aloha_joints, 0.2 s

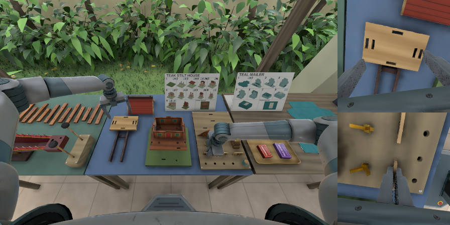R joints 63 49 -105 120 -126 70 -11, 426 -246 806, 1 0 -100, -100 -1 -1, 5. L joints 84 43 -109 83 88 -67 61, 660 331 901, 0 0 -100, 34 -94 0, 128. Torso joints 830. Base. Head 0 50. Camera 134 0 1550, 64 0 -77, 0 -100 0
[1.460, 0.747, -1.898, 1.443, 1.533, -1.163, 1.070, 1.00, 1.096, 0.863, -1.832, 2.092, -2.193, 1.221, -0.192, 0.04, 0.830, 0.000, 0.000, 0.000, 0.000, 0.872]

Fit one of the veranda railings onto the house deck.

[1.460, 0.747, -1.898, 1.443, 1.533, -1.163, 1.070, 1.00, 1.173, 0.877, -1.828, 2.172, -2.130, 1.276, -0.219, 0.00, 0.830, 0.000, 0.000, 0.000, 0.000, 0.872]
